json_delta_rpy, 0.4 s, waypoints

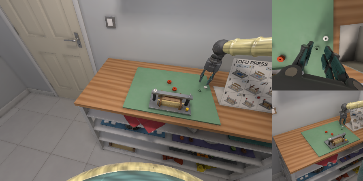R 811 -441 102, 0 0 -100, -54 -84 0, 37. Base. Camera 132 2 640, 72 3 -70, 5 -100 0

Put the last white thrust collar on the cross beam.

{"arm": {"position": {"x": 16.1, "y": -40.3, "z": -37.9}, "rotation": {"roll": -0.5, "pitch": -0.2, "yaw": 7.4}}, "base": {"forward": -0.1, "left": 0.0, "turn_left": 0.0}}
